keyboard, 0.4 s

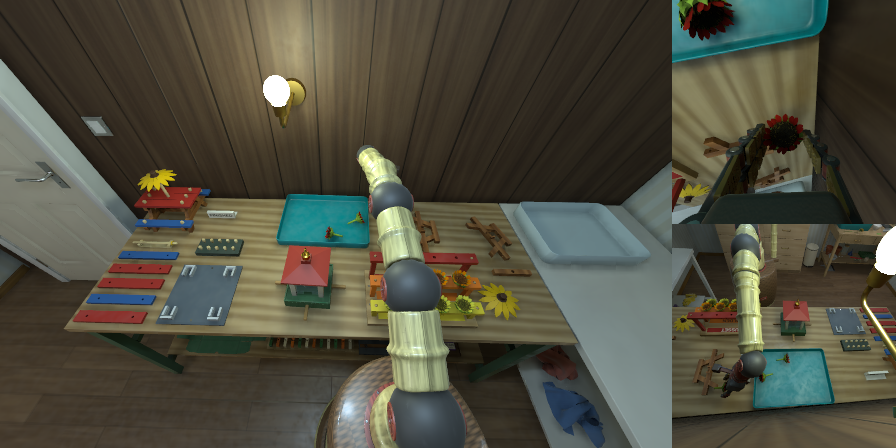R 268 801 885, 52 85 7, 14 -17 98, 57. Base. Camera 927, 0 75 67, 100 0 0

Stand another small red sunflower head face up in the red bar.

> d4 r28 s68 i1 q1 j13 x5
